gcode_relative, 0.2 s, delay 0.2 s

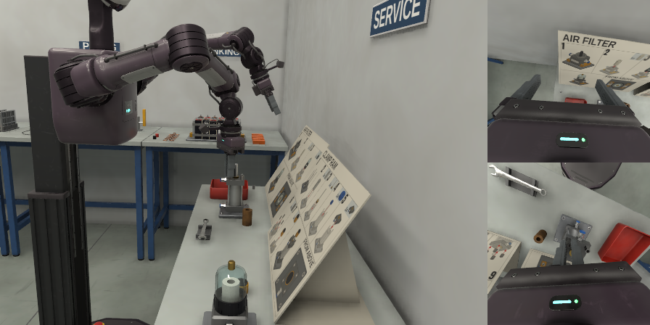R 452 -20 143, 0 1 -100, -45 89 0, 9. L 610 253 324, 45 2 -89, 4 -100 0, 110. Base. Camera 484 -1218 462, 1 97 -23, 100 0 4

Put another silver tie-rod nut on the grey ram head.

T1 G91 G1 X0.0 Y0.0 Z0.0 A0.0 B0.0 C0.0 S24.0
